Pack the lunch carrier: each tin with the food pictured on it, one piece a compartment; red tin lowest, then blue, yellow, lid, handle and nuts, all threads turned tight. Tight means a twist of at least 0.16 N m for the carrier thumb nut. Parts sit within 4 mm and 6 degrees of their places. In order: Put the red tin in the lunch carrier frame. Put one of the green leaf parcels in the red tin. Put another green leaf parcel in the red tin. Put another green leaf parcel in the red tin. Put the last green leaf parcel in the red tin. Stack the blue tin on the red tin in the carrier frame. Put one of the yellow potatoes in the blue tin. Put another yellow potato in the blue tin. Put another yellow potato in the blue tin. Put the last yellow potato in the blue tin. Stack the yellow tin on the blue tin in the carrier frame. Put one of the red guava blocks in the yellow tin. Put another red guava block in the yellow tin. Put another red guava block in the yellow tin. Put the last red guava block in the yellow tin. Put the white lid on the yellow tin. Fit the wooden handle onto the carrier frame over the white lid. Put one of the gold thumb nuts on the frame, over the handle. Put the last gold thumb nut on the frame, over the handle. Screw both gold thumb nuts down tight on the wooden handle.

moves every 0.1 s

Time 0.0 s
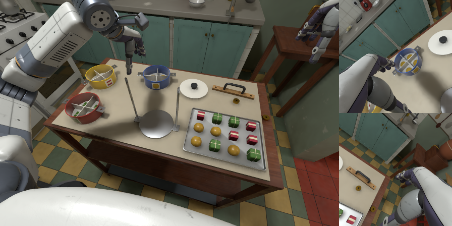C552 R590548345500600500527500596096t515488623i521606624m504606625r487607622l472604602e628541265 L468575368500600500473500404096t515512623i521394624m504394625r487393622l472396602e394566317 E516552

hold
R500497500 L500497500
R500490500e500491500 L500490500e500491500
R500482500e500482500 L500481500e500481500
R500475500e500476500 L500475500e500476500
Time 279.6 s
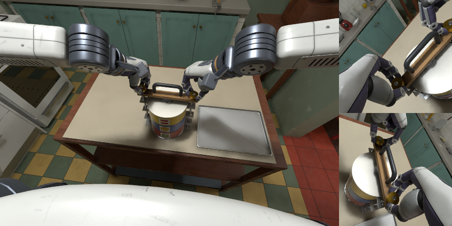C556 R518589331500600500432500573020t515526624i524561625m505562625r490543556l478542551e611517288 L474589338499600500457500410017t524469623i523435625m505437625r490459557l478459552e382529300 E507556

L500499500500510499500t488473489r500498499l500499499
L500499500500505500500t485473488
hold
Lt483473488
hold
Lt488475490i499516495m501510496
Lt494489497i500507498m501504498
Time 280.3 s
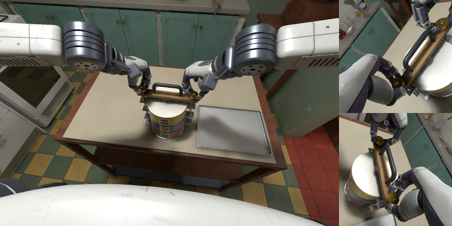C556 R518589331500600500432500573020t515526624i524561625m505562625r490543556l478542551e611517288 L474589338500600500447500415017t526468624i523434625m505438624r490457556l478458551e380530299 E507556

Lt500501500i500499500m500499500
Lt499503500i500497500m500497500
Lt498504500i499496500m499495500
Lt494510500i500492500m500491500r500501502l500501501
Lt490510501i501494500m501491501r500502506l501502505
Lt491506501i501498500m501495501r500501505l500501504
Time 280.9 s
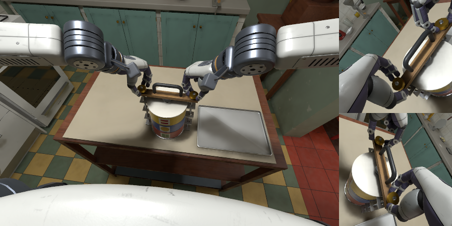C556 R518589331500600500432500573020t515526624i524561625m505562625r490543556l478542551e611517288 L474589338500600500446500416035t522478624i523426626m505429625r490458558l478459552e380530299 E507556

Lr500501503l501502504
Lm501500500r500502504l501501504
Lt499499500l501501504
Lr500501503
Lr500500502
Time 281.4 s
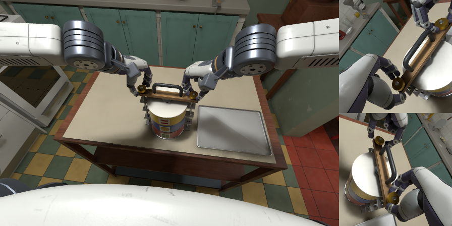C556 R518589331500600500432500573020t515526624i524561625m505562625r490543556l478542551e611517288 L474589338500600500446500416037t516479625i523427626m506427625r490461565l479461559e380530299 E507556

Lt499500500l500500501
Rt499520494i498492498m500488495 Lt499501500r500499501
Rt500505499i500498499m500497499
Rt500498500i500501500m500501500
Rt500497500i500503500m500503500
Rt500494500i500507500m500507500r500500501l500500501
Rt500493500i500511500m500511500r500497503l500499504
Rt500496500m501508500r500498506l500499503
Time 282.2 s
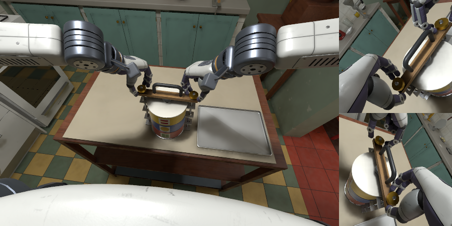C556 R518589331500600500432500573034t515520624i525569625m505569625r490542557l478541552e611517288 L474589338500600500446500416038t515480625i523427626m506427625r490460566l478461560e380530299 E507556

Rt500499500i499505500r500500505l501498505
R500497500t500502500i499501500r500500503l500500503 L500498500
R500489500r500500502l500500503 L500490500
R502480499t500499500i500501500m500501500r500500502l500500502e501488492 L498480500t500502500i500498500m500498500
R509471497t500499500r500500502 L491470500
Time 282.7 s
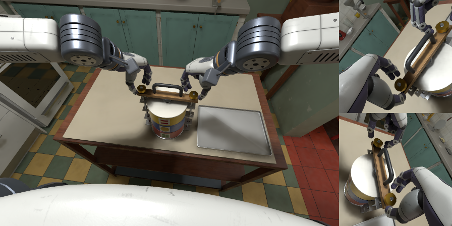C556 R518586331500600500432500573039t515520624i524574625m506574625r490541563l478540557e611515287 L474586338500600500446500416038t515480625i523427626m506427625r490460566l478461560e380528298 E507556

R516468495t500496500i500504500m500504500r500500502 L484468500t500504500i500495500m500496500
R523473493l501500501 L477473501
R527481492t500495500i500505500m500505500r500499501 L473480501t500505500i500495500m500495500
R529485493r500499501 L471484501
R529485493t500495500i500505500m500505500l500499501 L471484502t500505500i500495500m500495500e484506475
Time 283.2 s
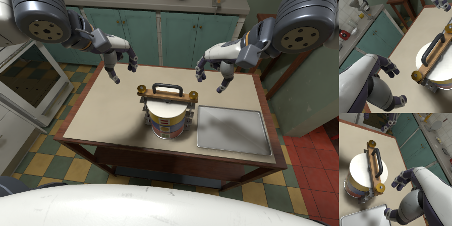C556 R530573328500600500432499573050t515514624i524579625m506579625r490540565l479540559e621514274 L463573339500600500446500416050t515486625i523421626m506421625r490460566l478461560e372530287 E507556

R529485492r500500501e519507472 L471484502
R528485492t500496500i500504500m500504500e516507474 L473485501t500504500i500496500m500496500
R524487494e513506478 L477487500
R517491496 L482490501
R509495498 L490495502
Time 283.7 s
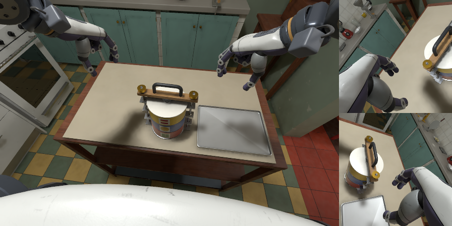C556 R542566325500600500432499573059t515510624i524584625m506584625r490540566l478539560e629518263 L450566339500600500446500416059t515490625i523416626m507416625r490460566l478461560e366533277 E507556

hold
hold
hold
hold
hold
R500501501
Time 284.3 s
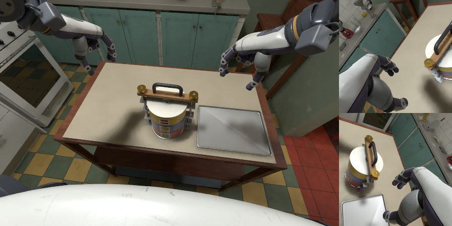C556 R543565324500600500432500573060t515510624i524584625m506584625r490540566l478539560e629518262 L449565339500600500446500416060t515490625i523416626m507416625r490460566l478461560e366533277 E507556

hold
hold
hold
R500500500
hold
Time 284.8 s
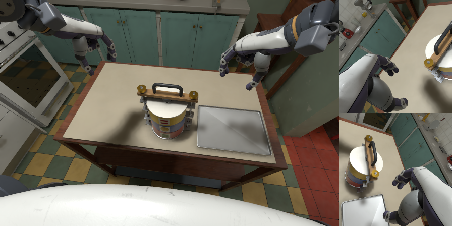C556 R543565325500600500432500573060t515510624i524584625m506584625r490540566l478539560e629518262 L449565339500600500446500416060t515490625i523416626m507416625r490460566l478461560e366533277 E507556

hold
hold
hold
hold
hold
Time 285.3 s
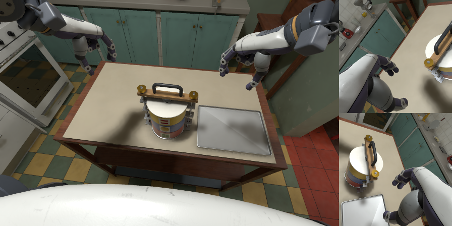C556 R543565325500600500432500573060t515510624i524584625m506584625r490540566l478539560e629518262 L449565339500600500446500416060t515490625i523416626m507416625r490460566l478461560e366533277 E507556

done
